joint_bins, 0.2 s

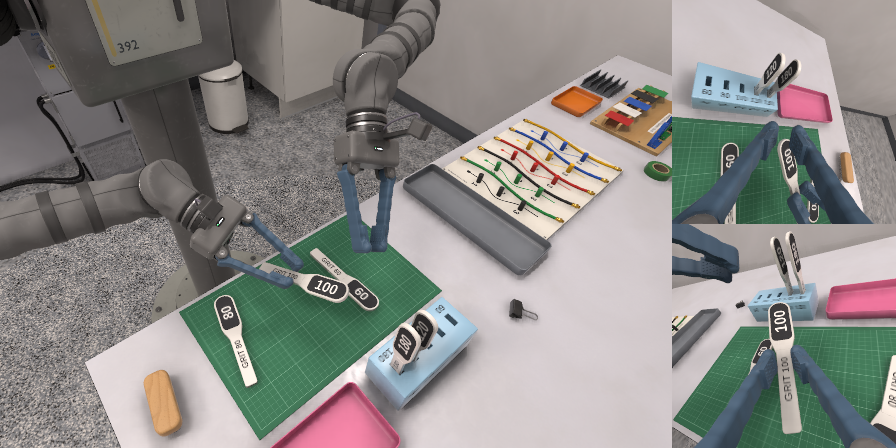R joints 60 41 -95 123 11 -67 -69, 547 -26 97, 80 43 -42, 40 -90 -17, 19. L joints 77 43 -83 111 65 -59 -89, 635 64 192, 62 -45 -64, -20 -88 42, 16. Camera 873 -235 650, -49 46 -74, 65 76 5

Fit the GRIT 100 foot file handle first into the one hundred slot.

125 134 129 125 94 162 129 0 126 144 129 128 167 156 86 32
